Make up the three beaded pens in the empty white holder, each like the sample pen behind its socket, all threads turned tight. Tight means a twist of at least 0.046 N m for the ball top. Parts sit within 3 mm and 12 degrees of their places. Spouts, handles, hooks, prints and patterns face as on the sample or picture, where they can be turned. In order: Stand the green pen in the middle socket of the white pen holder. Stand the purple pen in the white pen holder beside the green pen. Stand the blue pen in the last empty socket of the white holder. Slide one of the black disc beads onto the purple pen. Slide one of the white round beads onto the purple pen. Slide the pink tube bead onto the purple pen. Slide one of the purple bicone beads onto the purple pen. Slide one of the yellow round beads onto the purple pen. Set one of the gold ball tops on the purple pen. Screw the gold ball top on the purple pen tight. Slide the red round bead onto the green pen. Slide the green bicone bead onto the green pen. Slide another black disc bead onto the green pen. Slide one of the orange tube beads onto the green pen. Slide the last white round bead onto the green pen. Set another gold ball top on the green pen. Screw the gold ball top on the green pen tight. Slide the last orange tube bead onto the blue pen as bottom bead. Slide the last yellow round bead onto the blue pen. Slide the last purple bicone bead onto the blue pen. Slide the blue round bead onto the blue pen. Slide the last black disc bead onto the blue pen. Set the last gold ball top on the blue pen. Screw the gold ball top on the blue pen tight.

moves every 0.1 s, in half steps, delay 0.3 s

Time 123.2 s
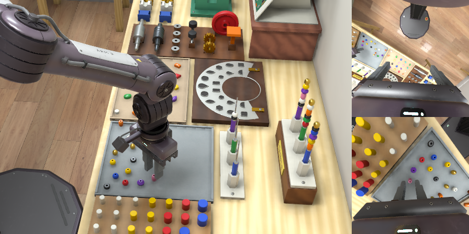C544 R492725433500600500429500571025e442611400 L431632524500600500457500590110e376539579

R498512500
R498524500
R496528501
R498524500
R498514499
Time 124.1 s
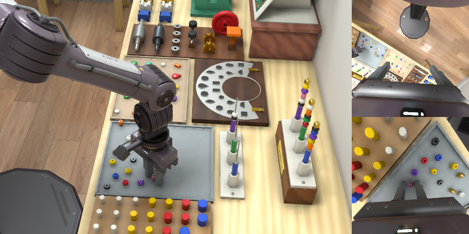C544 R493732433500600500429500571025e445613402 L431632524500600500457500590110e376539579

hold
hold
hold
hold
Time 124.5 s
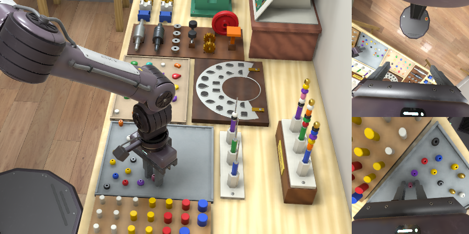C544 R492732433501600500429500571024e445613402 L431632524500600500457500590110e376539579

hold
R498498500500500500497
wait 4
R496480501
R499458504
R511434514
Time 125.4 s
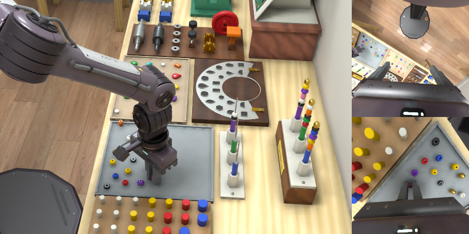C544 R492732433500600500429500571011e445613402 L431632524500600500457500590110e376539579

R528420524
R548424538
R561434550
R568440554e557484552 Le503502497
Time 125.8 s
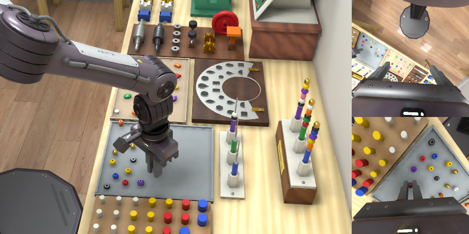C544 R496719436501600500429500571011e443610400 L431632524500600500457500590110e376539579

R568440554
R568438554
R564440553
R566438554
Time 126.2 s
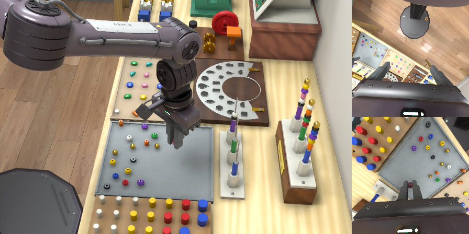C544 R511705447501600500429500571011e453607410 L431632524500600500457500590110e376540579

R568442554e549468587
R573454549e549472604
R577464542
R563482531
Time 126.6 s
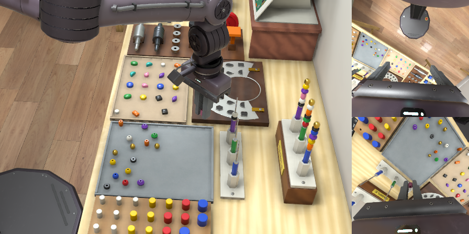C544 R526692459500600500429500571011e464602425 L431632524500600500457500590110e376540579

R541494515
R517498504
R502496500
hold
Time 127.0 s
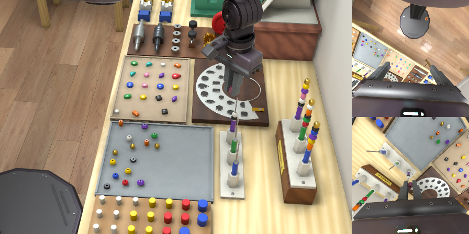C544 R540688466500600500429500570011e471602446 L431632524500600500457500590110e376540579

hold
hold
hold
hold
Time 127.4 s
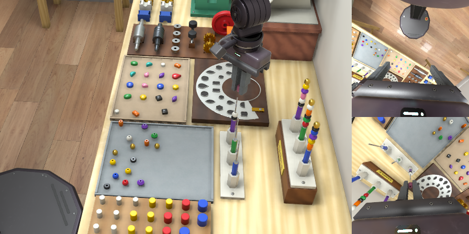C544 R542688466500600500429500571011e471602447 L431632523500600500457500590110e376540579

hold
R492498500
R492498500
hold
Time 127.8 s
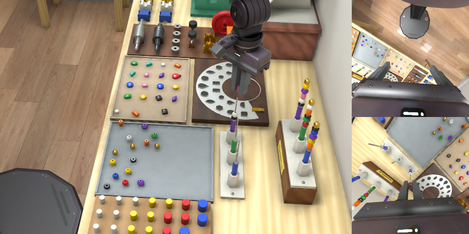C544 R542688466500600500429500571011e471602447 L431632524500600500457500590110e376540579

hold
R492508500
R491518498
R491518498
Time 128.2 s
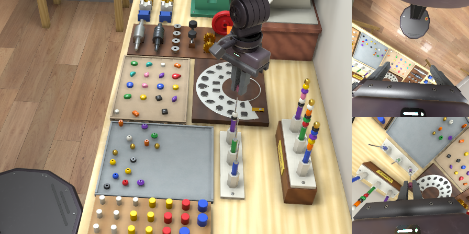C544 R542688466501600500429500571011e471602447 L431632524500600500457500590110e376540579

R494516499
R494516499
R494514501
R494520501
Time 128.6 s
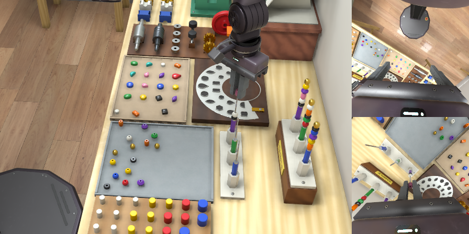C544 R541691465500600500429500571011e471604446 L431632524500600500457500590110e376540579

R494530501
R496536501
R496534501
R494528501
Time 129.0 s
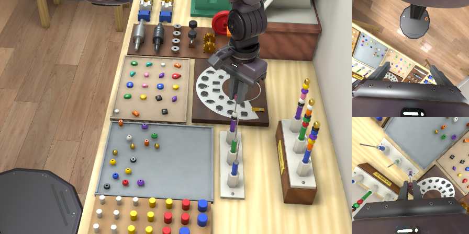C544 R541697465500600500429500570011e471607447 L431632524500600500457500590110e376540579

R494520499
R494508499
hold
hold
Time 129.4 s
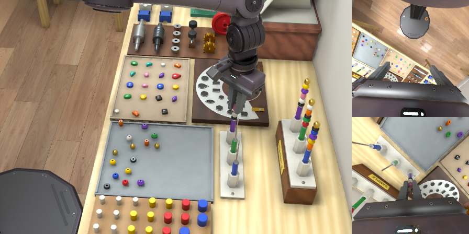C544 R541704466500600500429500571011e471611449 L431632524500600500457500590110e376540579

R496500499
hold
R494500501
hold
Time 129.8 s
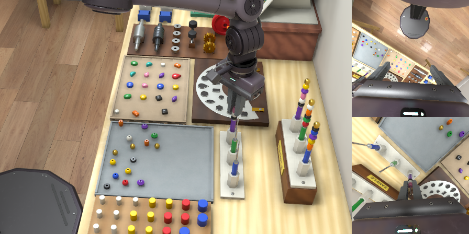C544 R541705465501600500429500571011e471611449 L431632524500600500457500590110e376540579

hold
R494500501500500500514
hold
hold
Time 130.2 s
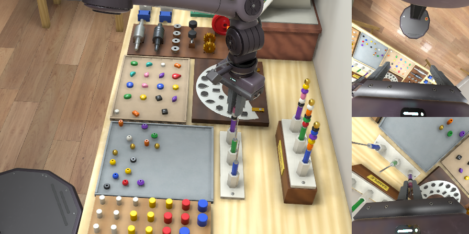C544 R541705465501600500429500571011e471611449 L431632524500600500457500590110e376540579

hold
hold
hold
R494492499
R494480499
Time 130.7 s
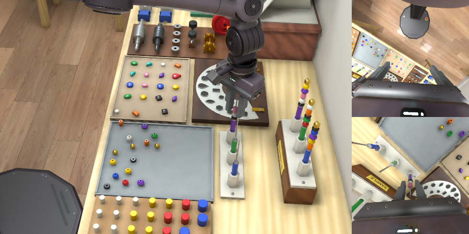C544 R541705466500600500429500571025e471612449 L431632524500600500457500590110e376540579

R494462499
R494436501
R486422503500498500500
R455460508499486502500
